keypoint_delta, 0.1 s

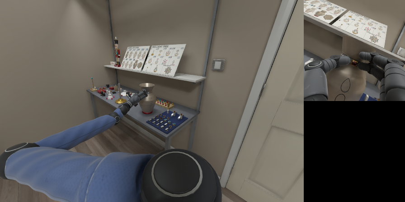R -74 314 964, 52 -27 81, 72 -37 -59, 21, tips 0 -23 158, 15 21 160, -15 21 160. Base. Head -72 22. Camera 1285, 0 38 92, 100 0 0

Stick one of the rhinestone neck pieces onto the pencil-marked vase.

R498502500501498499500498499t500500501i500499499m500501500 B500500500 E500500
